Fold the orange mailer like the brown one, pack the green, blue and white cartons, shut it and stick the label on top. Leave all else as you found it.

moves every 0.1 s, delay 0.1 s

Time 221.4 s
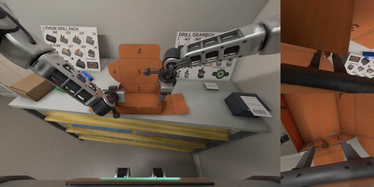C550 R526598329500599512504488599070e585512298 L468601340503556583400500504030e423513304 E500550

R502512493496500500497 L498480491490500500500e471485486
R502513493495500499497 L495474488486500500500e462481479
R502513493495500499497 L491475487483500500500e461482475
R502513494494500500497 L479487492482501500500e456492472
R502513494494500500497 L467499498483501500500e454503470
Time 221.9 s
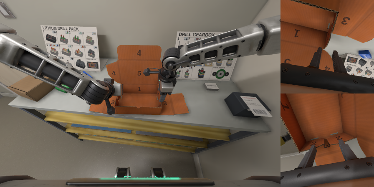C550 R526599328500600507504493600060e585513298 L465590335503573568400501504030e404505293 E500550

R502513494494499499497 L459507502483500500500e456510469
R502513494494499499497 L458508503483500500500e462513470
R502513495495500500497 L459507502483501500500e469514473
R502512496497500500500 L459507502483501500500e475517477
R502512497 L459508502483501500500e480520481
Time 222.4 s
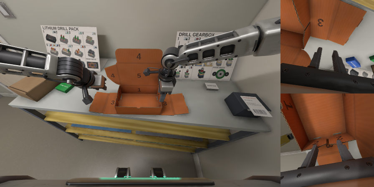C550 R526600327499600501504499600052e585514298 L444592336504591542400503504030e385512278 E500550

L460508501483501500500e485520486
L466506500485501500500e490518491
L474504500489500500500e494512494
L485503501494500501500e497506497
hold
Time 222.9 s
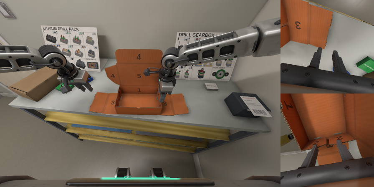C550 R526599327499600500504500600052e585514298 L426595336505598518400504504030e380520273 E500550

hold
L501501501499500500500
hold
hold
L500514500500500500470
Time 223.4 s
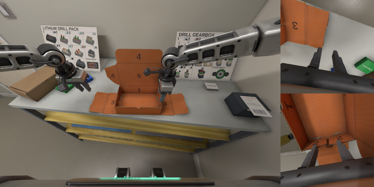C550 R526600327499600500504500600052e585514298 L425595336504598517400504504030e380520273 E500550

L501527500
L501537500
L502538500
L503534500
L504525501
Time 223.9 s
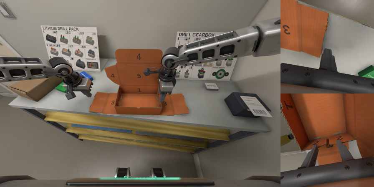C550 R526600327499600500504500600052e585514298 L426611335504599517400504504000e382526277 E500550

L508504500e501505502
L512484500501500500500e498499497
L516478501506501495500
L519480501511502490500
L527479501513504487500
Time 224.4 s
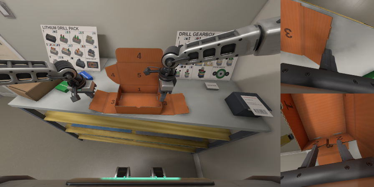C550 R526598327499600500504500600052e585514298 L431607335508597523400507505000e380526274 E500550

L535477500514505486500
L542477499514506486500
L541479499512506487500
L527487500507504491500
L511495500
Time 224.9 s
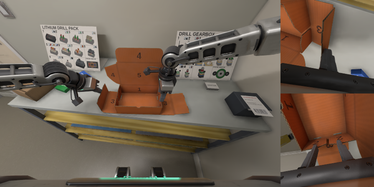C550 R526599327499600500504500600052e585514298 L448596335532585543405528517000e377527269 E500550

hold
hold
L513501505504504494540
L526501508507507489540
L532502507505506491540
